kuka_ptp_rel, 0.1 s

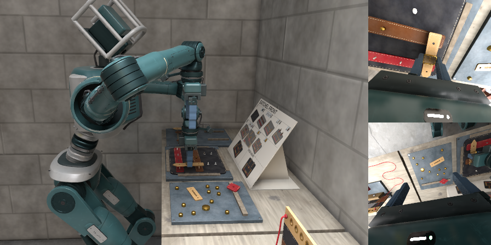R joints 140 61 -112 122 -59 97 -122, 333 -250 284, 0 0 -100, 0 100 0, 110. L joints 84 15 -98 107 82 -82 93, 355 -8 37, 0 0 -100, 0 -100 0, 31. Torso joints 319. Base. Camera 244 -1192 539, 7 96 -27, 100 -7 2

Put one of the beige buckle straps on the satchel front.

L: PTP_REL {A1 -0.04, A2 -0.01, A3 -0.05, A4 -0.16, A5 -0.03, A6 0.07, A7 -0.37}
L: GRIP(21.2)
